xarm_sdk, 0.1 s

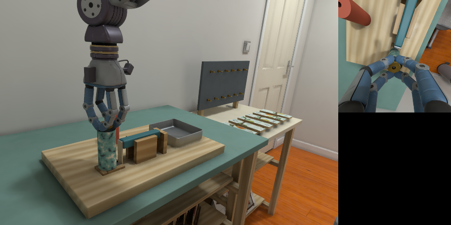R 563 -567 155, -1 1 -100, -31 95 1, 1, tips 20 -7 145, 18 9 147, -18 4 145, -18 -7 146. Base. Camera 809 -100 347, -66 -69 -29, -73 68 6
arm.set_servo_cartesian([563.3, -567.1, 155.1, 179.5, -0.2, -162.1])
arm.set_gripper_position(4)
arm.move_thumb(20.3, -7.1, 145.3)
arm.move_index(18.4, 9.5, 147.1)
arm.move_middle(-18.4, 4.4, 144.7)
arm.move_ring(-18.4, -6.8, 145.9)
base.move(0.0, 0.0, 0.0)

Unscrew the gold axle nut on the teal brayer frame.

arm.set_servo_cartesian([563.8, -568.0, 155.1, 179.4, 0.3, -163.1])
arm.set_gripper_position(98)
arm.move_thumb(19.3, -16.1, 147.3)
arm.move_index(18.4, 16.5, 147.1)
arm.move_middle(-18.4, 16.4, 146.8)
arm.move_ring(-18.4, -15.8, 146.9)
